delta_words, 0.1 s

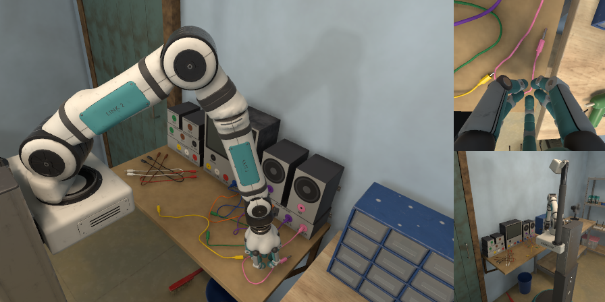R 172 776 578, 23 97 1, 8 0 -100, 20, tips 0 -18 146, 17 -6 147, 10 14 147, -11 15 146, -17 -5 147. Base. Camera 853, 4 55 83, 100 -7 0

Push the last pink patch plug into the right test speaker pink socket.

R right 8 down 1 away 4 ccw 3 tipright 4 close 10t500502500i498501500m499499500r501498500l502501500 B500500500
